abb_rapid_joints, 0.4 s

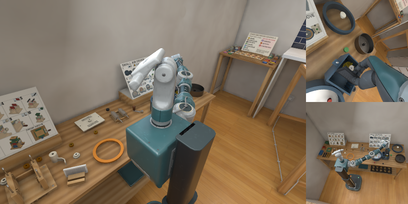R joints 97 58 -92 19 67 -89 43, 469 -702 186, -22 31 -93, 3 -95 -32, 3, tips 14 37 124, 23 55 125, 6 55 125, -10 43 56, -22 42 51. Torso joints 680. Base. Camera -234 349 815, 57 -61 -55, -71 -71 5
MoveAbsJ [96.6,58.1,-91.8,19.4,66.9,-89.4,42.9], vmax, fine, tool0;
g_MoveTo 3.1;
Set_thumb [14.5,37.2,124.3];
Set_index [23.3,55.3,125.4];
Set_middle [6.1,55.3,125.0];
Set_ring [-10.0,43.1,55.7];
Set_little [-22.0,42.1,50.7];
Set_torso [680.2];
Set_base [0.0,0.0,0.0];

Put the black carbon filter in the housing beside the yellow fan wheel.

MoveAbsJ [95.8,58.5,-91.2,19.7,67.4,-88.4,43.5], vmax, fine, tool0;
g_MoveTo 0.0;
Set_thumb [15.6,52.6,119.1];
Set_index [21.7,47.2,122.4];
Set_middle [5.5,47.0,121.0];
Set_ring [-10.3,42.5,55.8];
Set_little [-21.6,42.1,50.6];
Set_base [0.0,-0.1,0.0];
